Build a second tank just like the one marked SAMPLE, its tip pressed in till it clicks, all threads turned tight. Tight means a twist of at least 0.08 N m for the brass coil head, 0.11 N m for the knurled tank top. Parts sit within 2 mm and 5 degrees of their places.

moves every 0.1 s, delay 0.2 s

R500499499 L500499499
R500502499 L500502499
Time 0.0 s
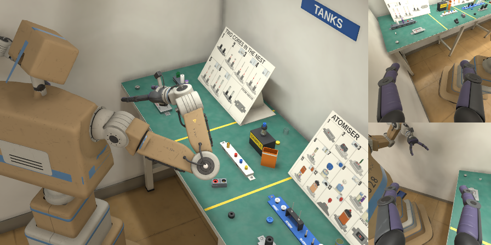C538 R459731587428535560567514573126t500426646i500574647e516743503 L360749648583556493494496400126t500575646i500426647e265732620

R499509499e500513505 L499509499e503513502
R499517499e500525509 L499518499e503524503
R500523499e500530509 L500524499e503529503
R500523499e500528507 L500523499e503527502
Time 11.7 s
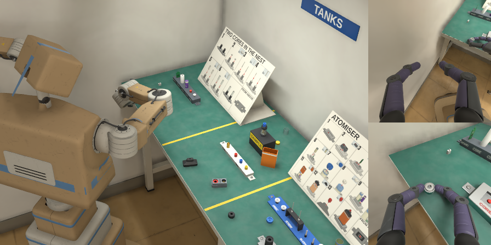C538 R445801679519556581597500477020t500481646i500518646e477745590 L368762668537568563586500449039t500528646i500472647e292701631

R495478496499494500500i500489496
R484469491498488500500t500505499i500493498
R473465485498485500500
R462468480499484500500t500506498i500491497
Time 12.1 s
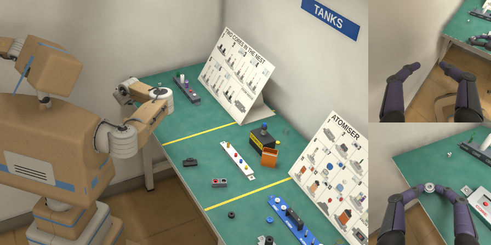C538 R444796678515557581598500482019t500482645i500517646e480740589 L368762668537568563586500449039t500528646i500472647e292701631

R455474477499485500500t500507498i500490497
R451481475499486501500t500508497i500488496
R449486475499486501500
R448490474500486500500
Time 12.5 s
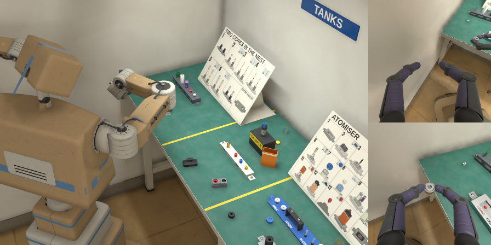C538 R427784671497558581600499505019t500482646i500518646e479734590 L368762668537568563586500449039t500528646i500472647e292701631

R449493474500486500500t500506498i500490497
R449497474501486501500t500503499i500494498
R451500475501486501500i500495498
R457504477501486501500t500503499
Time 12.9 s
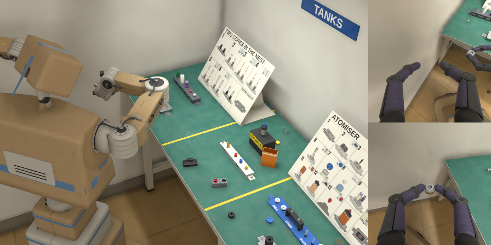C538 R405781660480558579597500525019t500482646i500518646e471733593 L368762668537568563586500449039t500528646i500472647e292701631

R466506481501488500500
R475508486501491501500t500504499i500493498
R485507491501495501500t500503499i500494498
R493504495
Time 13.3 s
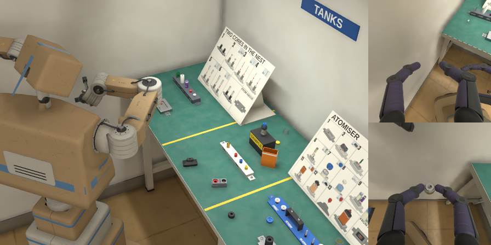C538 R387783652466557575591499542020t500482646i500518646e466735594 L368762668537568563586500449039t500528646i500472647e292701631

hold
hold
hold
B500500499
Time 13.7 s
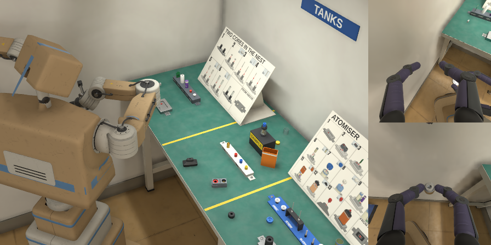C538 R384785651463556574590500544020t500481646i500518646e466737594 L368762668537568563586500449039t500528646i500472647e292701631

B500499495
B501497489
B502495481
B503493473
B503492466
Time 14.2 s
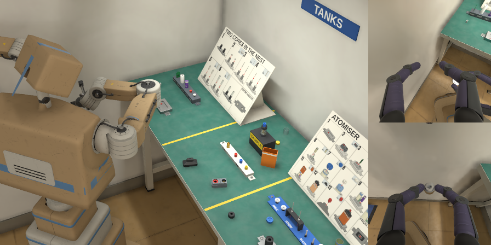C538 R386785650465556575590500543020t500481646i500518646e467737593 L371762668538568562585500448039t500528646i500472647e294701632

B503490459
B504488451
B504486446
B505484439
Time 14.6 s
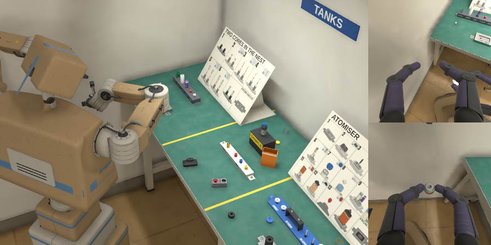C538 R403785649473556578595500532020t500481646i500518646e478737581 L390762669545568557579500438039t500528646i500472647e312701643

B505483434
B506482430
B506481425
B506480420
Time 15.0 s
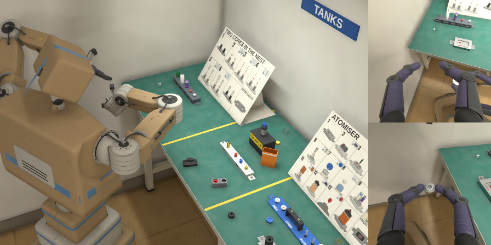C538 R430785642488556582599500515020t500481646i500518646e492737561 L420762664555568548566500425039t500528646i500472647e340701653

B506479417
B506479417
B506478414
B506478413
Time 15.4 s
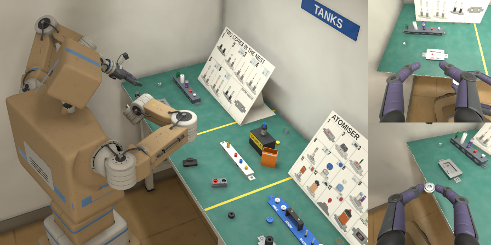C538 R461785627507556583600500491020t500481646i500518646e503737533 L457762651564568534547500412039t500528646i500472647e377701658

B506478412
B506478414
B507478414
B507478416
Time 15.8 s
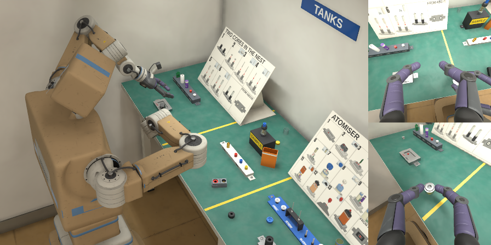C538 R490785603527556578594500467020t500481646i500518646e506737501 L492762627571568517523500403039t500528646i500472647e416701654

B506479419
B505480423
B505482426
B505483430
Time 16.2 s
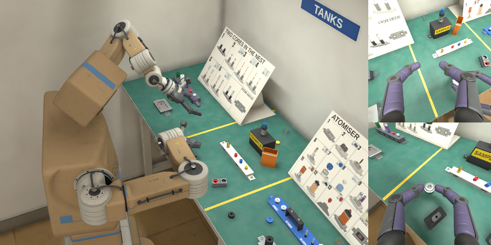C538 R512785573546556569583500445020t500481646i500518646e503737471 L519762596573569499499500400039t500528646i500472647e452701641

B505484435
B505484440
B505486445
B504488453
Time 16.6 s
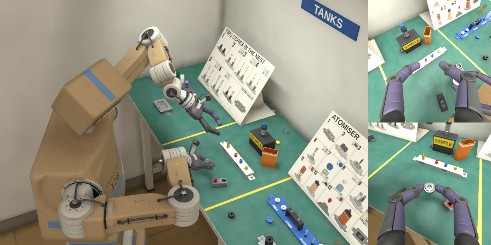C538 R523785546559556559571500429020t500481646i500518646e495737448 L535762567571568485479500402039t500528646i500472647e478701625

B503490460
B503492466
B502493473
B501495481
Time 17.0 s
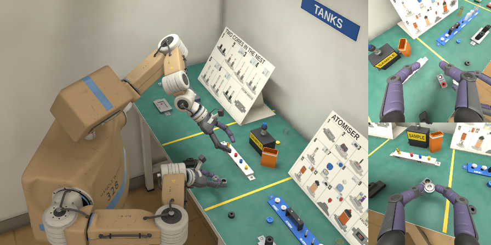C538 R528785526566556550561500420020t500481646i500518646e487737435 L542762545569568475466500406039t500528646i500472647e492701612

B501497489
hold
hold
hold
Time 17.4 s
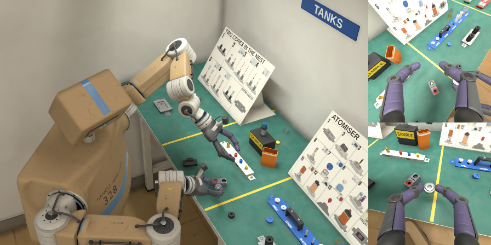C538 R529785519568556547557500417020t500481646i500518646e485737430 L544762537567568472462500408039t500528646i500472647e497701607

hold
hold
R502505501
R505512504500499500500
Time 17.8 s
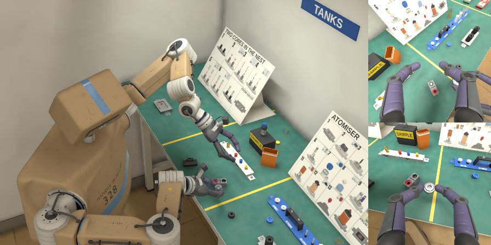C538 R529785519568556547557500417020t500481646i500518646e485737430 L544762537567568472462500408039t500528646i500472647e496701607

R505518505
R504519503t500505498
R502518501t500504499i500495499
R500513500t500505498i500494498
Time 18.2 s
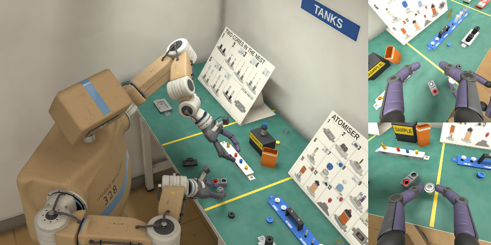C538 R531792521568556547557500418020t500481646i500518646e484741431 L544762537567568472462500408039t500528646i500472647e496701607

R500506500500499499500t500503499i500495499
hold
hold
Ri500494498
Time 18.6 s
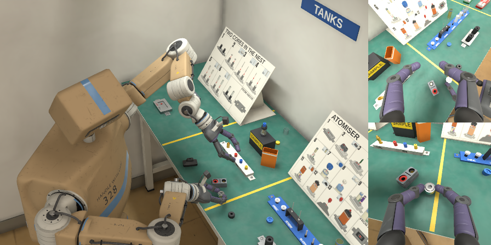C538 R532796521568556548558499418020t500482646i500518646e484743431 L544762537567568472462500408039t500528646i500472647e496701607

R498499499
R498501499
R498503499
R499504500
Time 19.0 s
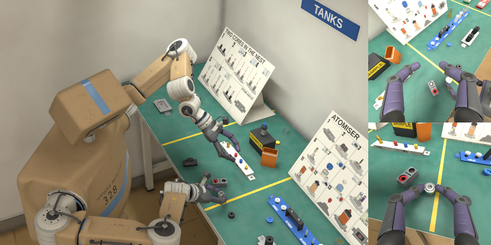C538 R532797521568556548558500418020t500482646i500518646e484743431 L544762537567568472462500408039t500528646i500472647e496701607

R499504500
R499504500
R499504499
R498503499
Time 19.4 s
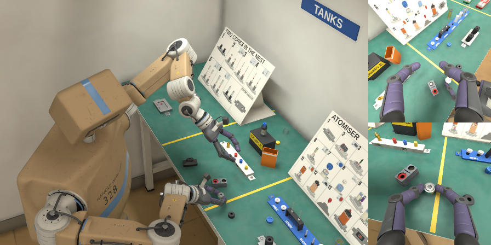C538 R532799521568556548558499418020t500481646i500518646e484744431 L544762537567568472462500408039t500528646i500472647e496701607

R498501499
R499500499
R499501500
R499501500
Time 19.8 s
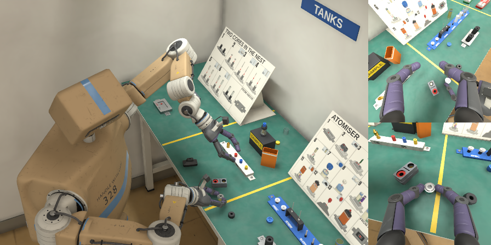C538 R532801521568556548558499418020t500481646i500518646e484745431 L544762537567568472462500408039t500528646i500472647e496701607

R499501499
R499501499
R498501499
R499498499t500504499i500493498
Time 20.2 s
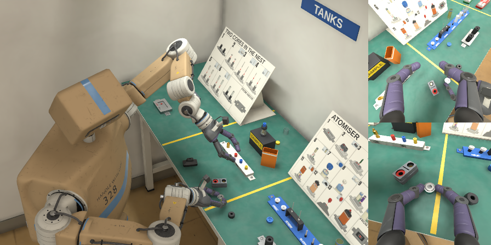C538 R532801521568556548558500418020t500481646i500518646e484746432 L544762537567568472462500408039t500528646i500472647e496701607

Rt500505499i500492498
hold
hold
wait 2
Rt500504499i500495498 L499498504494493505500t500495500i500505500
